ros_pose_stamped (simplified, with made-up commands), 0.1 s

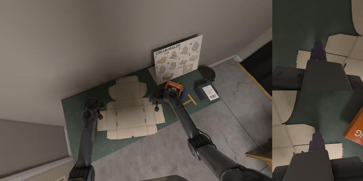R 457 -179 35, 13 0 -99, 3 -100 0, 0. L 457 225 33, 14 0 -99, 3 -100 0, 0. Base. Head -8 68. Camera 217 -8 884, 37 -5 -93, -14 -99 0
right_pose: {position: {x: 0.4570, y: -0.1793, z: 0.0347}, orientation: {x: -0.998, y: -0.015, z: -0.063, w: 0.001}}
right_gripper: {position: 0.0000}
left_pose: {position: {x: 0.4571, y: 0.2254, z: 0.0333}, orientation: {x: -0.997, y: -0.013, z: -0.070, w: 0.000}}
left_gripper: {position: 0.0000}
base: {forward: 0.0000, left: 0.0000, turn_left: 0.000}
head: {pan: -0.140, tilt: 1.187}

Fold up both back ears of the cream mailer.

right_pose: {position: {x: 0.4671, y: -0.1836, z: 0.0323}, orientation: {x: -0.998, y: -0.015, z: -0.068, w: 0.002}}
right_gripper: {position: 0.0004}
left_pose: {position: {x: 0.4566, y: 0.2254, z: 0.0330}, orientation: {x: -0.998, y: -0.013, z: -0.069, w: 0.000}}
left_gripper: {position: 0.0003}
base: {forward: 0.0000, left: 0.0001, turn_left: 0.000}
